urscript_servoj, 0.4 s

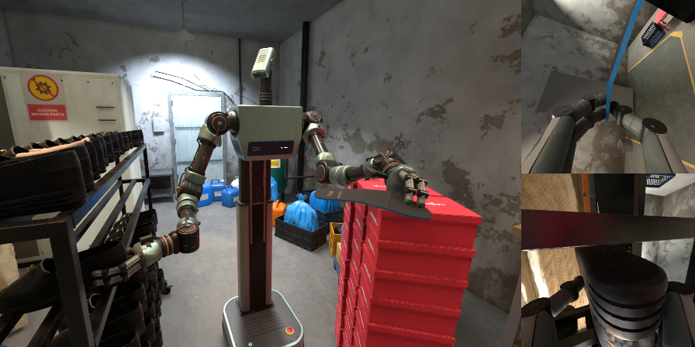R joints 2 26 82 -66 -66 5, 508 -627 53, 36 -93 -1, 93 36 -1, 60, tips 0 -40 145, 12 38 146, -12 36 146. L joints 45 -8 67 -138 47 148, 804 27 239, 78 -60 -20, -29 -6 -96, 0, tips 0 8 145, 12 -7 146, -12 -8 146. Torso joints 855. Camera 1129 -438 407, -91 35 -21, 36 93 0
servoj([0.0355, 0.4458, 1.4358, -1.1526, -1.1463, 0.0820]) # right
rq_move(134) # right
set_thumb([0.000, -0.040, 0.145]) # right
set_index([0.012, 0.038, 0.146]) # right
set_middle([-0.012, 0.036, 0.146]) # right
servoj([0.7837, -0.1476, 1.1686, -2.4097, 0.8195, 2.5843]) # left
rq_move(255) # left
set_thumb([0.000, 0.008, 0.145]) # left
set_index([0.012, -0.007, 0.146]) # left
set_middle([-0.012, -0.008, 0.146]) # left
set_torso([0.855])

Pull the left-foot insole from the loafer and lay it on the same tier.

servoj([0.0419, 0.4409, 1.4124, -1.1260, -1.1366, 0.0953]) # right
rq_move(163) # right
set_thumb([0.000, -0.006, 0.135]) # right
set_index([0.012, 0.018, 0.143]) # right
set_middle([-0.012, 0.006, 0.137]) # right
servoj([0.7843, -0.1479, 1.1673, -2.4096, 0.8190, 2.5841]) # left
rq_move(254) # left
set_thumb([0.000, -0.007, 0.137]) # left
set_index([0.012, 0.004, 0.141]) # left
set_middle([-0.012, 0.003, 0.141]) # left
